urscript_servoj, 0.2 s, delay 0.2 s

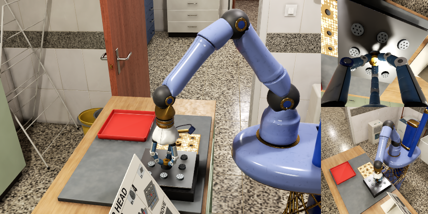R joints -7 29 24 106 -15 48 -38, 462 199 101, 0 0 -100, 23 97 0, 20, tips 0 -17 146, 16 8 146, -16 11 146. Torso joints 565. Base. Camera 287 1148 841, 17 -86 -48, -98 -17 -5
servoj([-0.1284, 0.5103, 0.4174, 1.8507, -0.2687, 0.8316, -0.6607])
rq_move(219)
set_thumb([0.000, -0.017, 0.146])
set_index([0.016, 0.008, 0.146])
set_middle([-0.016, 0.011, 0.146])
set_torso([0.565])
set_base([0.000, 0.000, 0.0000])

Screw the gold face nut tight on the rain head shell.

servoj([-0.3082, 0.4822, 0.1857, 1.8500, -0.1187, 0.8115, 0.1920])
rq_move(246)
set_thumb([0.000, -0.007, 0.141])
set_index([0.000, 0.004, 0.139])
set_middle([-0.003, -0.001, 0.140])
